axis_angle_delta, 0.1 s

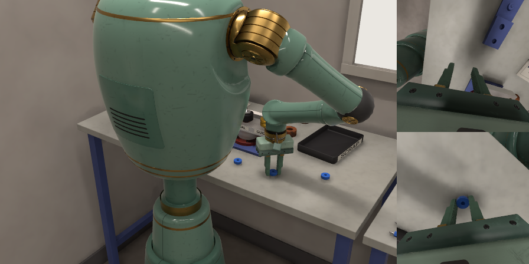R 289 -154 16, -1 0 -100, -71 70 0, 27. L 297 204 111, 0 0 -100, 99 12 0, 40. Base. Camera -816 -721 798, 70 55 -46, 61 -79 -3

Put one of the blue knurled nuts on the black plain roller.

right position: 0.3 0.3 0.7; rotation: 0.00 0.01 1.00 1.7; gripper: 0.0
left position: 0.0 0.0 0.0
